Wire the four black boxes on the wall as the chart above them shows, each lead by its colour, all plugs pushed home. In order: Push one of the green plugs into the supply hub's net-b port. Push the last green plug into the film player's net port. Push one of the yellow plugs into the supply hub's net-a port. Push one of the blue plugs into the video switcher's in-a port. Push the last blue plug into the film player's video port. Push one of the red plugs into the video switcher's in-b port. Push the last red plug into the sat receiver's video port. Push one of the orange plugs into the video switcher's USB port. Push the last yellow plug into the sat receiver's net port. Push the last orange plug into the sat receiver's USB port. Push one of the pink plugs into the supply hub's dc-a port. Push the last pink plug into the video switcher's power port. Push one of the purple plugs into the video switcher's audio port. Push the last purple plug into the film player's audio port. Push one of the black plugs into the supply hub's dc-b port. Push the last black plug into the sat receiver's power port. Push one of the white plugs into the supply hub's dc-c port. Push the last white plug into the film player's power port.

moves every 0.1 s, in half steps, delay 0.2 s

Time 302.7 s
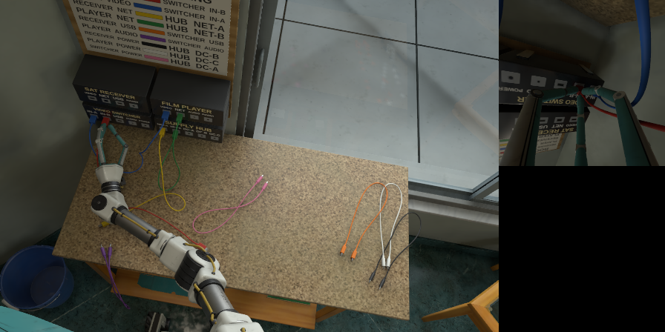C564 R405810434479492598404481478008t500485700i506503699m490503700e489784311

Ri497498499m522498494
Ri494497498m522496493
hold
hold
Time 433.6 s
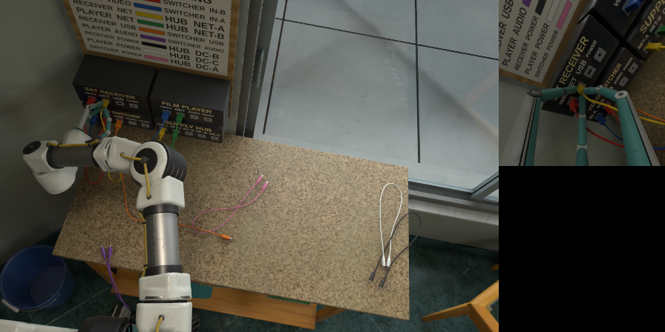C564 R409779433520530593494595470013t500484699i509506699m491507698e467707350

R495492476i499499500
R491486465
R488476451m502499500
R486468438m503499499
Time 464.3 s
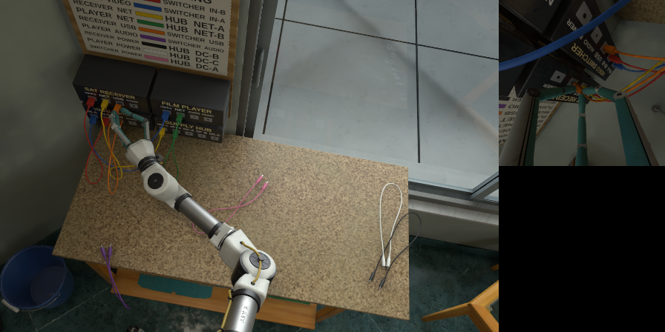C564 R421781430446508584417509445011t500480700i507504700m494504700e524772307

R494498500503530500500
R492500500503538500500e458502513
R493500502504542498500i498498499m501498499
R492500500504544498500i496496499m502497499
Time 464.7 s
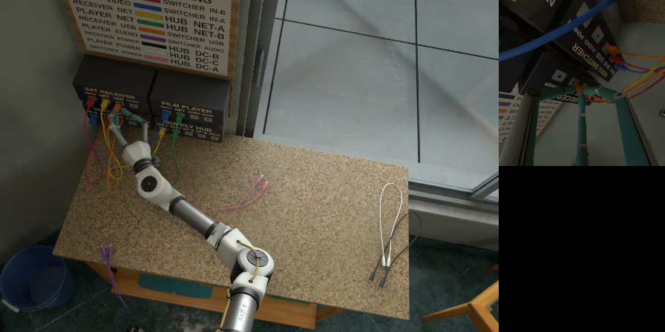C564 R421781430454507588412510453012t500480700i507505700m493504700e522771308

R494500500503544497500i494494498m504496499
R496500502501540499500i492491498m506495499
R497500503501532499500i490490497m509495498
R502500504501524499500i489489496m512495497
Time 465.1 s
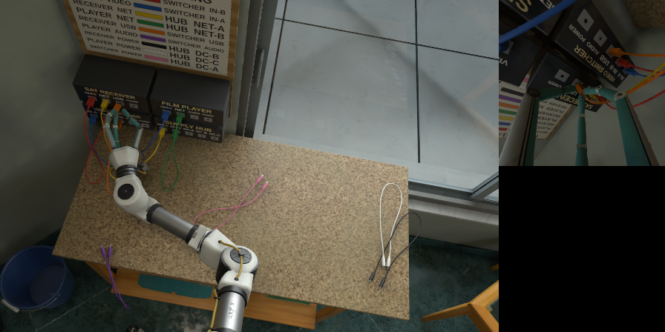C564 R421781430476505597404511476013t500480700i508505700m492504700e512773309

hold
hold
Ri496503498m503503499
R506502508i494506497m505506498
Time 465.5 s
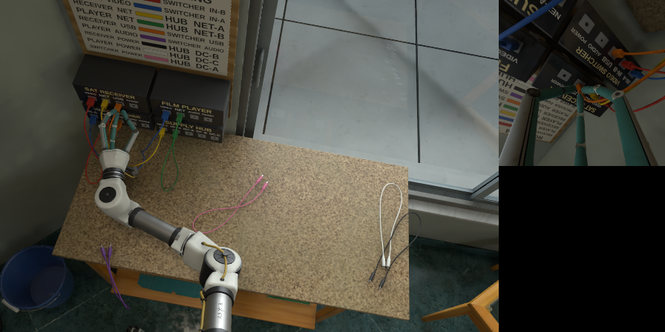C564 R420780429490505599401512490011t500480700i508501701m492501700e503775309

Ri491508496m506507498
Ri489504495m509504497
Ri486498495m511497497
Ri486491496m513491497
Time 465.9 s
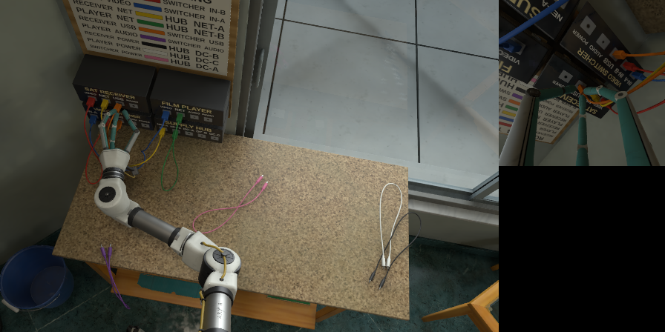C564 R421781430491505600401512491016t500480700i508508700m492508700e503775309

hold
hold
hold
R506500505
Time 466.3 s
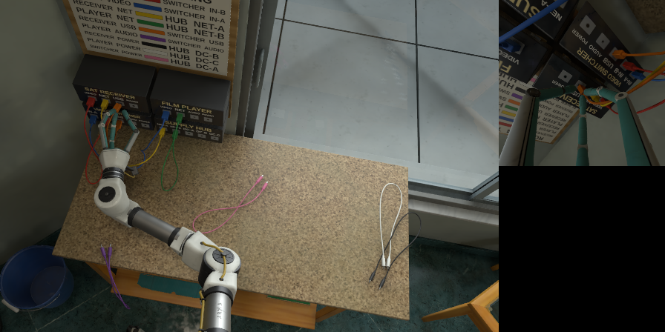C564 R421781430491505600401512491014t500480700i507507700m492507701e503775309

R507500507
R509502508
R510504509
R513504512500504500500i498495499m505495497
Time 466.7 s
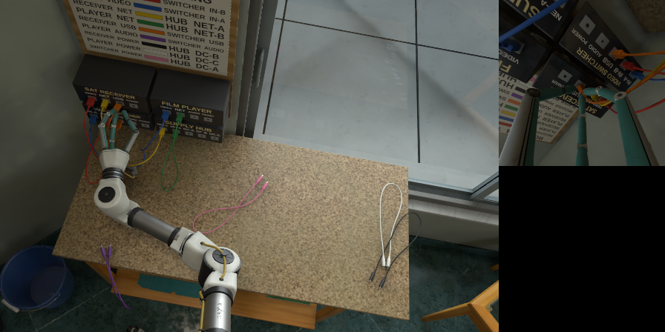C564 R421781430491505599401512491013t500480700i507506700m492506701e503775309

R513506515i497492499m507493496
R514504518i496490498m509490495
R514502521i492489497m510489495
R514502521i487492496m510489498
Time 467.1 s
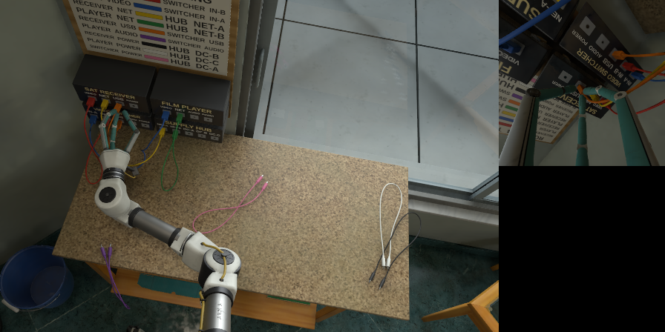C564 R421781430491504600401512491013t500480700i509504700m493505699e503776309

R515502522i482496495m509492500
hold
Ri491511499m497510505
R497502503500500500500i488514497m496515506
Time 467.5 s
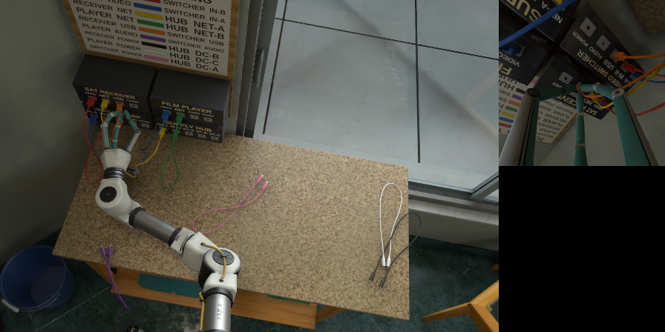C564 R422781430491504600401512491011t500480700i511497700m496498697e503775309

Ri486513496m496517506
Ri484508494m497512504
Ri489499495m504500499
Ri493492497m510493496
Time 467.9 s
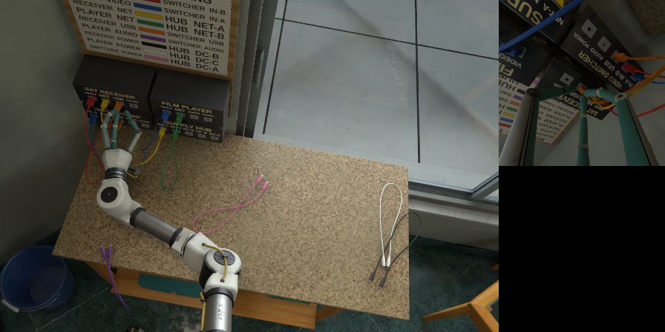C564 R422782430491504600401512491018t500480700i504510699m489511703e503776309

hold
hold
hold
hold
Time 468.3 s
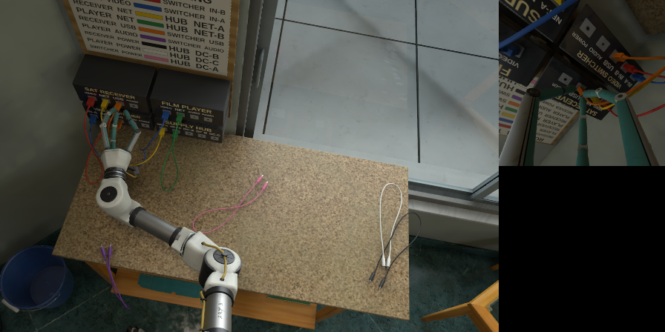C564 R422782431491504600401512491015t500480700i503506698m488509702e502776309

hold
hold
Ri502498501m506499498
R501498499i500499500m502500499
Rt500499500i500501500m499500500
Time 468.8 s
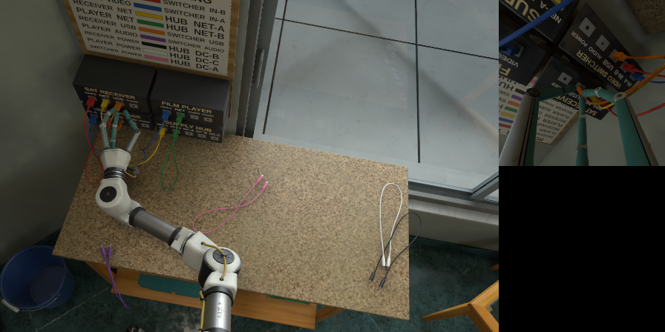C564 R421782431491504600401512491014t500480700i503505698m488508702e503776309

R503498497t500501500
R503498494t500502500
R501498490t500503500m499500500
R501498487t500504500
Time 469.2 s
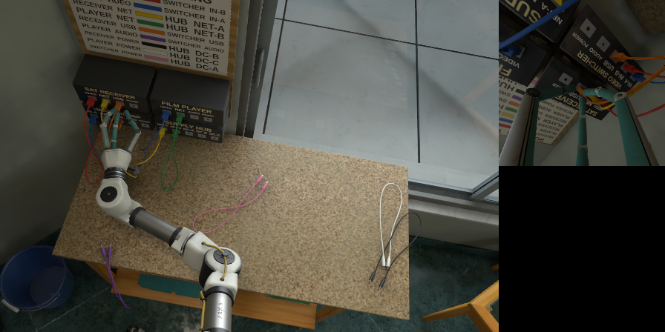C564 R422782431491504600401512491015t500480700i505506698m488508702e503776309

R499498486i503501500
R501498484i507502501m497501499
R502498483t500501500i507501501m498500498
R502498486i505501501m499499498
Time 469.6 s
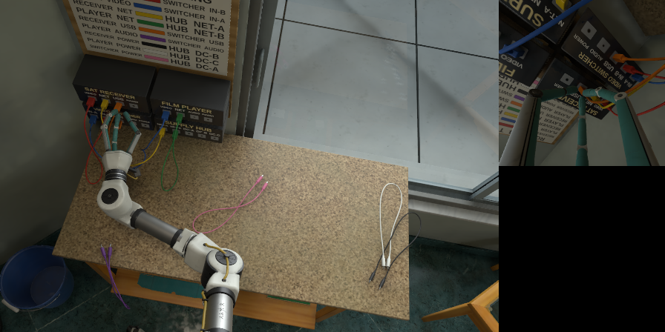C564 R423782429491504600401512491013t500484699i504506698m487508702e504776308

R499498489i503500500m501499499
R498498493i502500500
hold
hold
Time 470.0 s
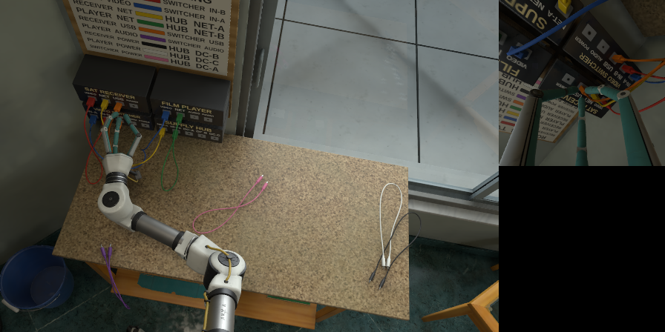C564 R424782427491504600401512491017t500485699i512508699m486508700e506777307

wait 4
R496498496
hold
hold
R496498499
hold
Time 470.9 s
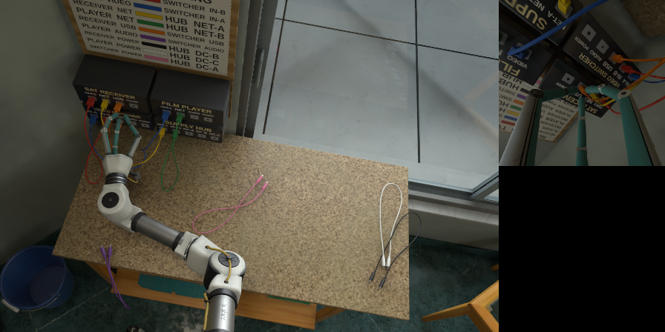C564 R423782426491504600401512491017t500485699i513507699m487508700e506778307

hold
R500498503502496504500
R502498507500492508500
R503498514503486514500
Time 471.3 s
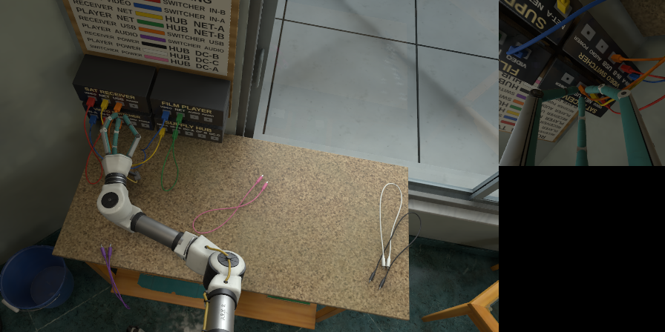C564 R423782426491504600401512491017t500485699i513507699m487508700e506778307

R498498517504484517500
R494500516503486514500
R488498513503490511500
R486498509
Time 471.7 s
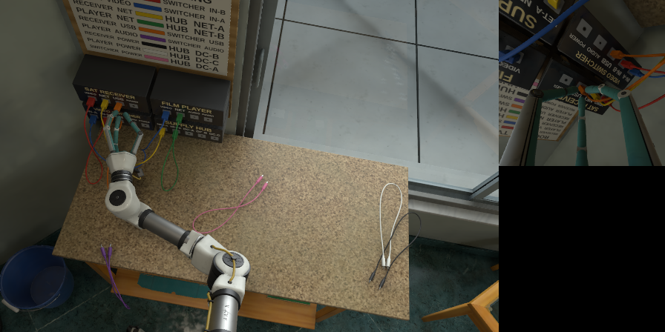C564 R423782429484502599401504484017t500485699i513507699m487508700e508777307

R486498506500496503500
R490498502500498500500
hold
hold
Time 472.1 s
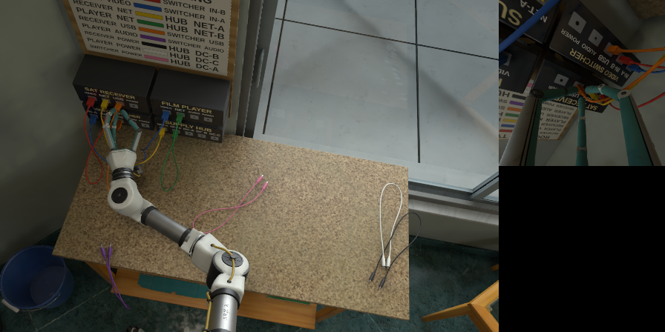C564 R421782431480500598402500480017t500485699i513507699m487508700e508777307

Ri493496500m508495499
hold
Rm506496500
Ri496498500m505497500
Ri493497499m508497499
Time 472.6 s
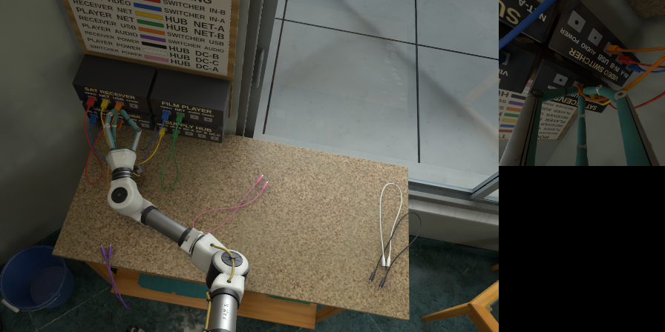C564 R420782431480500598402500480010t500485699i508504700m492504700e508777308

Ri491496499m510497498
Ri488496497m512496496
Ri486496496m513496495
Ri485497493m515497493
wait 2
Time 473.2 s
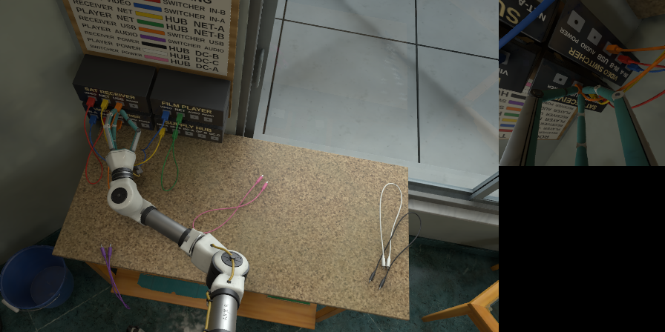C564 R420782431480500598402500480008t500485699i508503701m493503701e508777308

hold
hold
R500498500
R501496501
R502496504
